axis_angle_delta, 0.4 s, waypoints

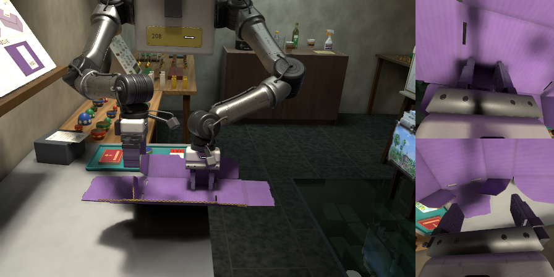R 624 -29 950, 12 0 -99, 99 6 12, 94. L 555 142 838, 17 1 -98, 6 -100 0, 39. Base. Camera 1422 181 1340, -92 -3 -38, -5 100 4

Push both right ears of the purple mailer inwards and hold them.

right position: -0.7 -0.1 -2.2; rotation: -0.02 0.99 -0.11 10.3
left position: -0.3 0.0 -0.7; rotation: 0.60 -0.25 -0.76 0.3; gripper: 4.0
